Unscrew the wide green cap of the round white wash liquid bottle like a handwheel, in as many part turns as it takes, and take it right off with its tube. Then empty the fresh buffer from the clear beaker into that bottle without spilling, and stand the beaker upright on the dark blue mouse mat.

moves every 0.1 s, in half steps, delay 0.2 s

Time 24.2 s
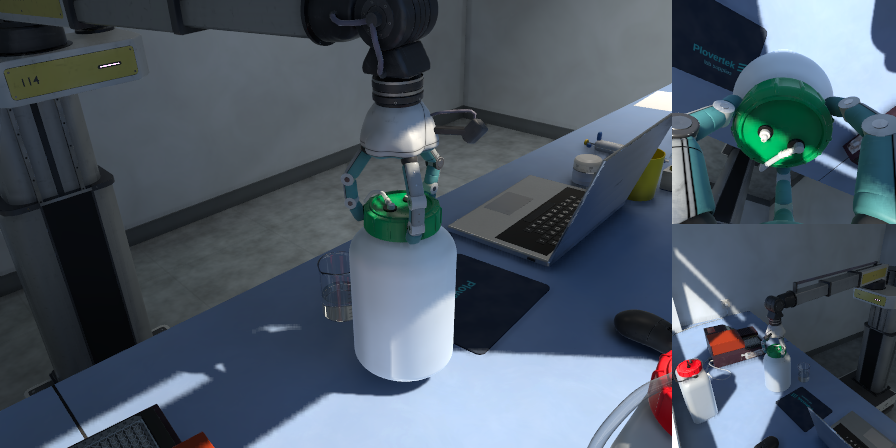C527 R505588413500600500425500434091t500445646i545527646m454525646e488526431

R430496421498514499500e440512426
R435494428500512500500
R445496440500510500500e455514442
R458494455500506500500
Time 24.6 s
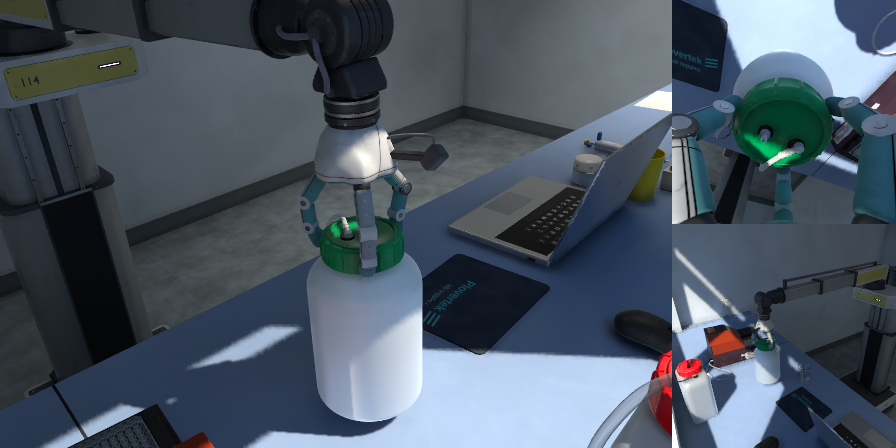C527 R492588397500600500419500441091t500445646i545527646m454526646e476526416

R467496468500506500500e474514467
R479494483
R489496495e493514492
Re496512498
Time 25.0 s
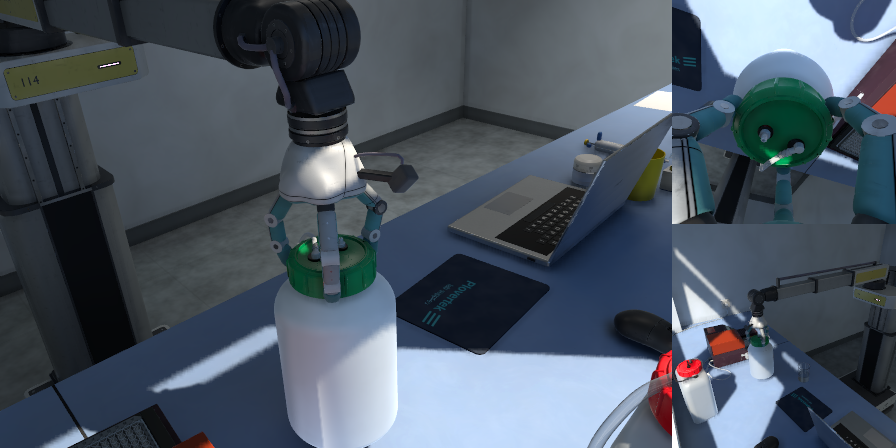C527 R487588390499600500417500444091t500445646i545527646m454526646e470526409

Re498514499
Re498512499
Re498512499
Re498512499
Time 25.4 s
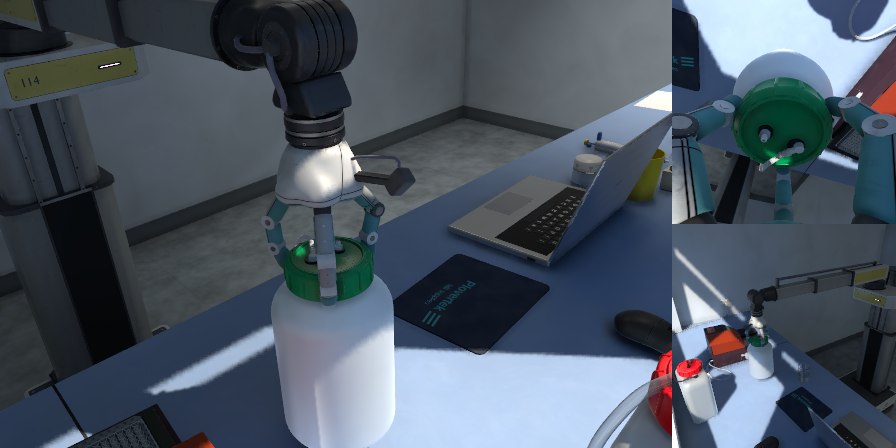C527 R487588390500600500417500444091t500445646i545527646m454525646e470526409

R498500504e499518502
R498512504e499524502
R498524504e499532502
R496528503e497538501
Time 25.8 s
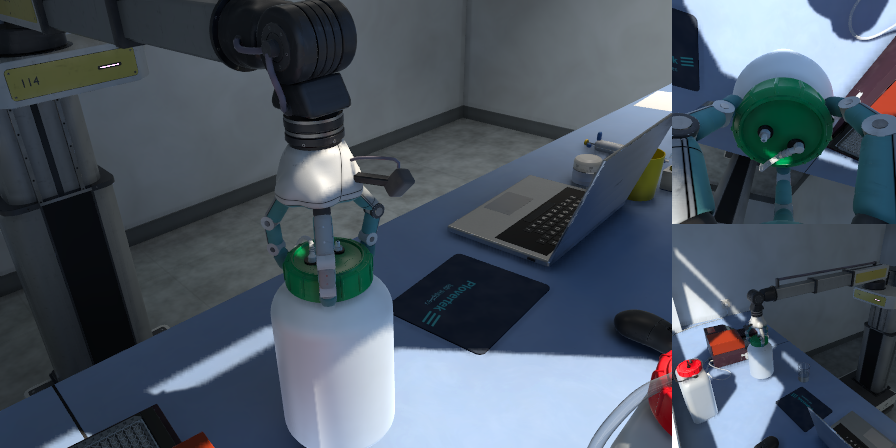C527 R487589390500600500417500444091t500445646i545527646m454525646e470527408

R496518503e499536502
Re497522501
Re499514502
R499500502500500500500e499512502
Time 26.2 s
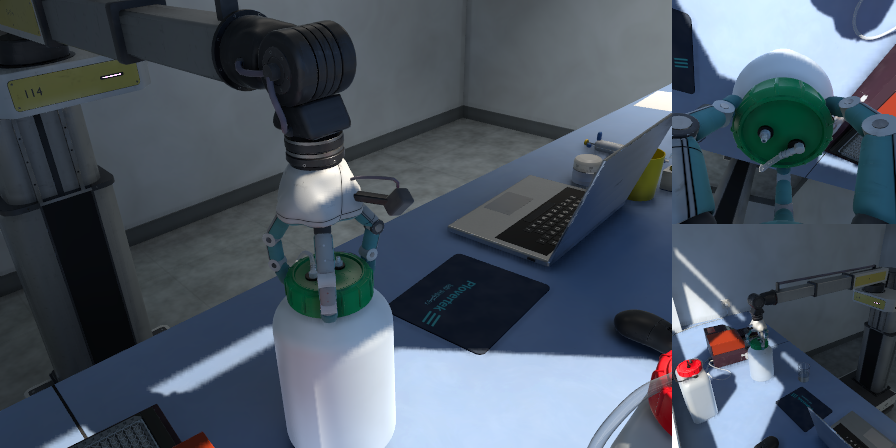C527 R487593390500600500417500444091t500445646i545527646m455526646e470532408

R498498504e498512504
Re500512504
Re500512504
R500486500500500500500
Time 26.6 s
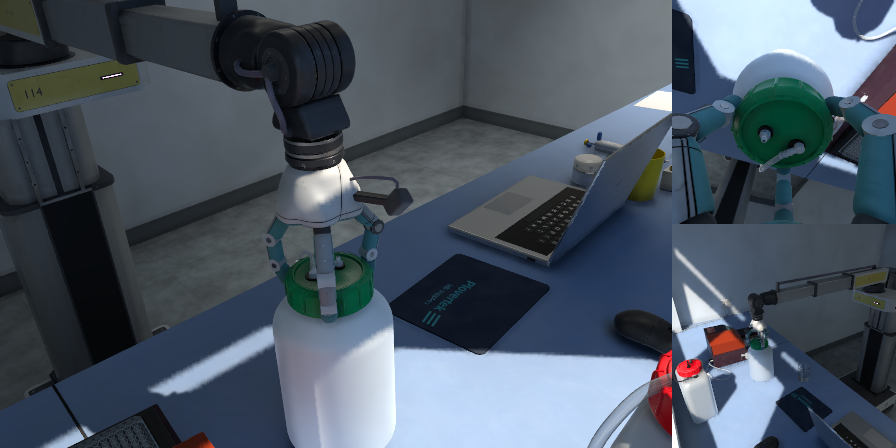C527 R487593390500600500417500444091t500445646i545527646m455526646e470532408

Re500500500
Re500504500
Re499514502
Re499512502
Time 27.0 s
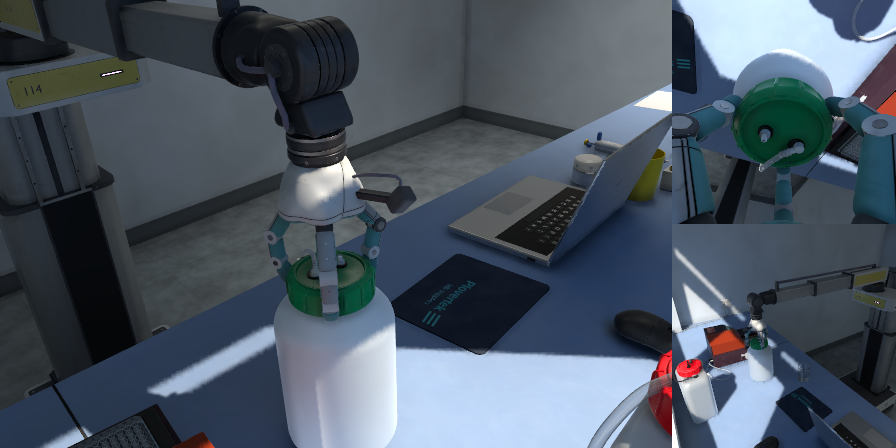C527 R487592390500600501417500444091t500445646i545527646m455526646e470530408

Re499512502
R498496504e499512502
hold
R497508505t500536493i454472481m546474481e499512502
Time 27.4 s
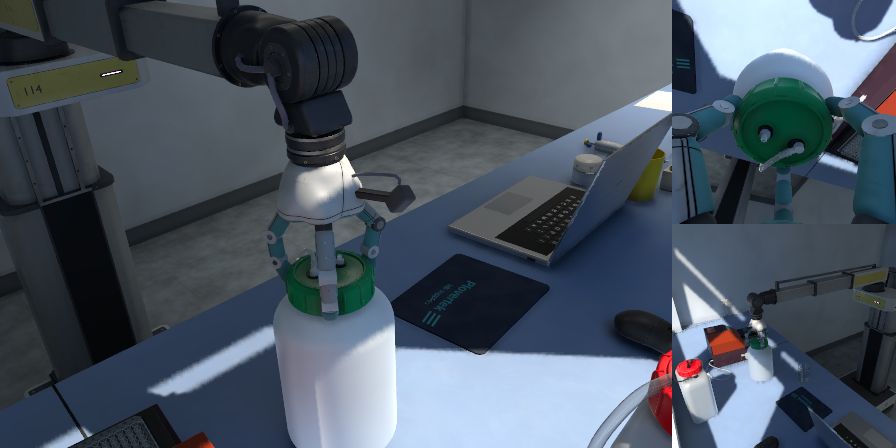C527 R487592390500600500417500444091t500445646i545527646m455526646e470530408

Rt500515499i479487497m521488497
Rt500499500i500500501m500500501
Ri500501500m499500500
R497500501m499500500
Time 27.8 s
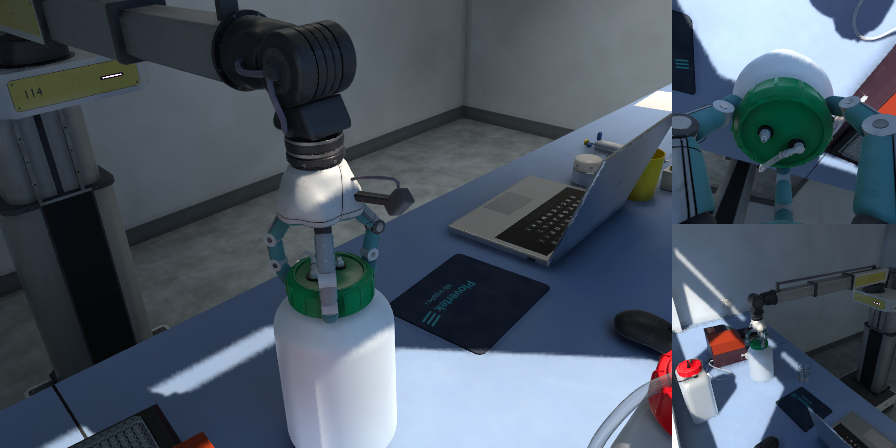C527 R487593390500600500417500444093t500443646i547527647m454526646e470532408

Rt500501500i499500500m499500500
Rt500499500i500501500m498501500
Rt500496500i503502500m495503500
Rt500497501i503502500m496503500
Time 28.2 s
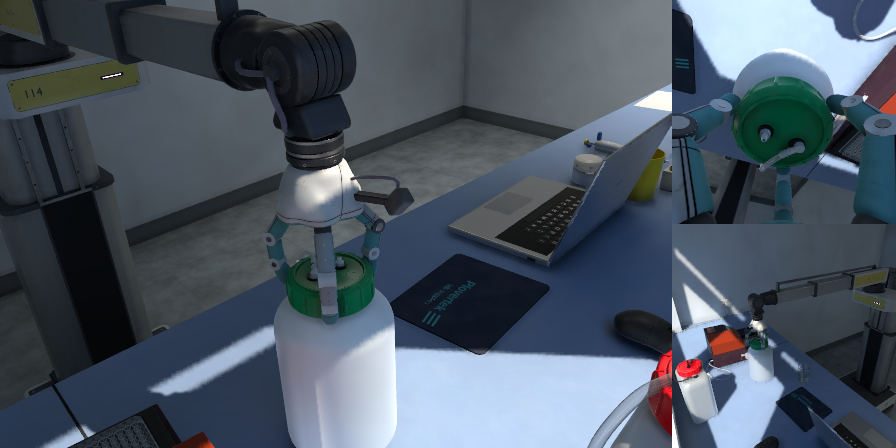C527 R487593390500600500417500444097t500442646i549529646m452527647e470532408

Rm498502500
Rt500502501i501500500
R500500500500502500500t500499500i503501500m498502500
R500500500500506500500t500495500i506502500m494504500
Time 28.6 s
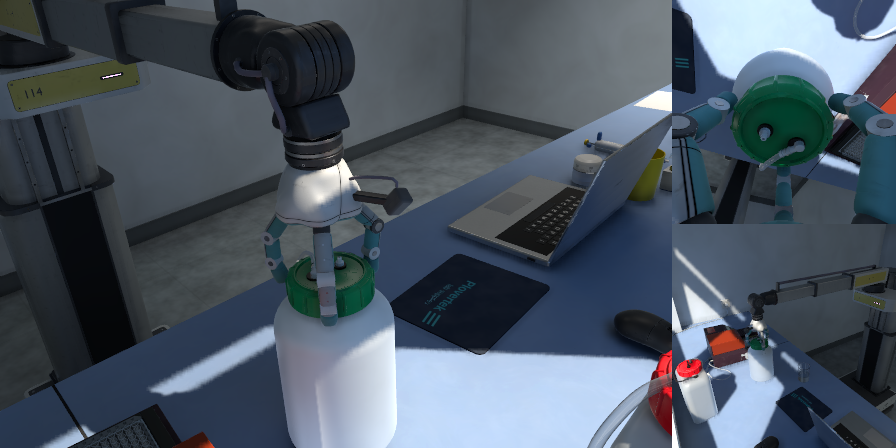C527 R487593391500600500417500444104t500439646i551530646m449529647e470532408

R502500501500508500500t500491500i508504500m492505500
R503500499500508500500t500490500i509505500m490506500
R501500498500508500500t500491500i508505500m492505500
R501500498500508500500
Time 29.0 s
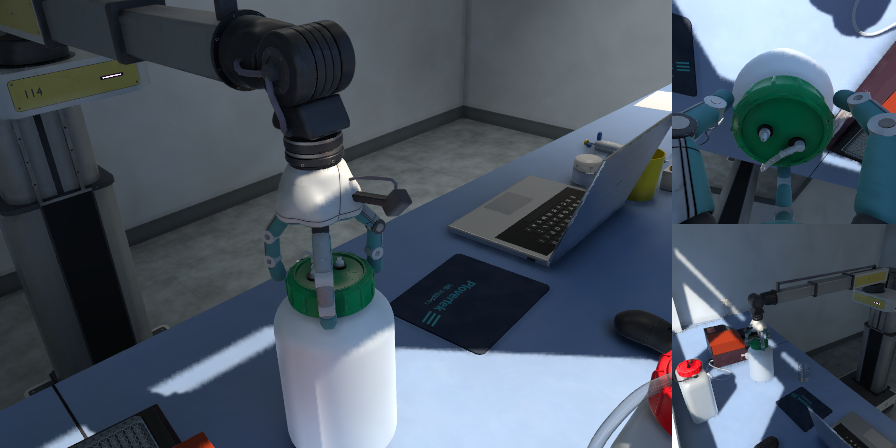C527 R487593391500600500414500448120t500431647i559534647m441534647e470532408

R501500498500508500500
R501500498500512500500
R500500500500542500500
R498500499500582500500
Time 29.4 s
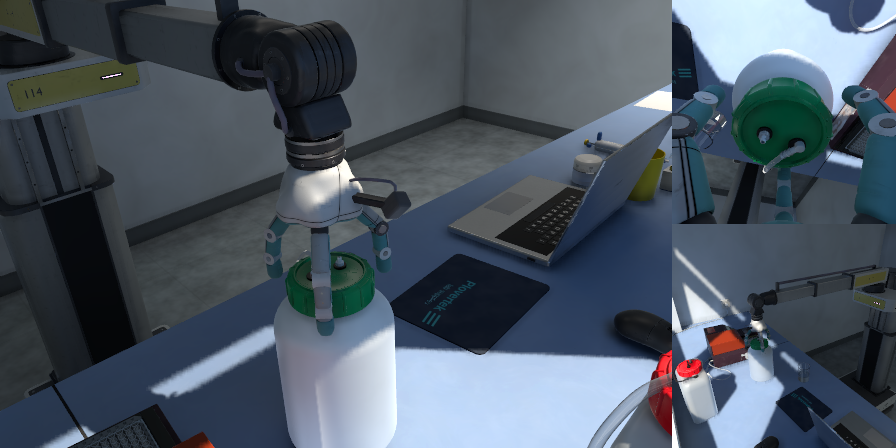C527 R487593390500600500410500456132t500426647i564537647m436537647e470532408

R500500500500602500500
R500500500500598500500t500504500i499499500m500499500
R500500500500564500500t500507500i496498500m503498500
R500500500500528500500t500510500i493496500m507496500
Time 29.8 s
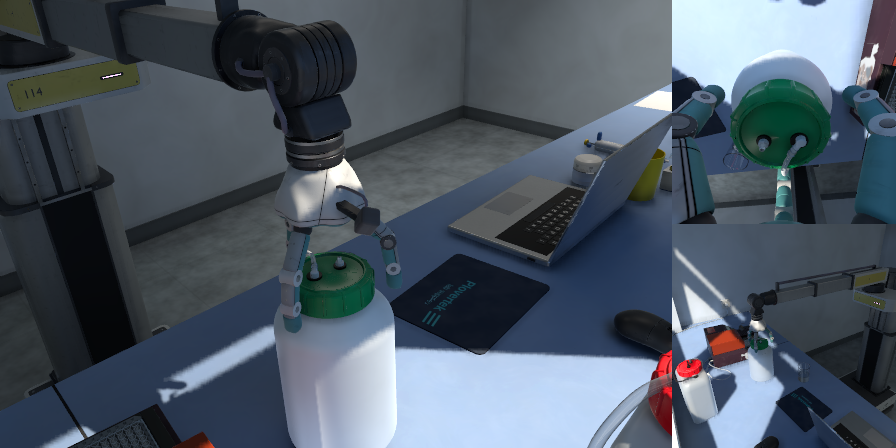C527 R487593390500600500402500520130t500427647i563537647m436537647e470532408

Rt500511500i491495500m509495500
Ri490494500m510494500
Rt500505500i490494500m510494500
Rt500504500i490494500m510494500
